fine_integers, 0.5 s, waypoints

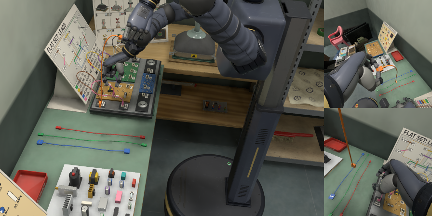R 541 78 968, 1 34 -94, 100 -2 0, 13, tips 15 27 125, 15 66 125, 6 44 74, -10 41 66, -21 39 60. L 478 184 1238, 42 0 -91, -1 -100 0, 4, tips 18 -34 106, 18 -61 107, 7 -45 63, -10 -42 56, -22 -42 51. Base. Camera 308 1279 1899, 1 -76 -65, -99 -8 7
54061,7756,96829,-20499,-20142,-3631,1291,1476,2713,12457,1540,6621,12524,641,4386,7395,-974,4072,6631,-2092,3949,5957,47756,18400,123754,30649,-182,6797,417,1780,-3367,10575,1806,-6070,10734,650,-4497,6258,-1012,-4237,5602,-2185,-4176,5056,0,0,0

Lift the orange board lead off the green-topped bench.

54058,7764,96828,-20499,-20142,-3630,1330,1497,2647,12459,1489,6614,12455,636,4396,7416,-977,4092,6549,-2069,3950,5972,47762,18417,123747,30648,-175,6796,20,1839,-3841,10314,1877,-5556,10475,650,-4499,6250,-1059,-4184,5668,-2132,-4136,5133,4,-4,3
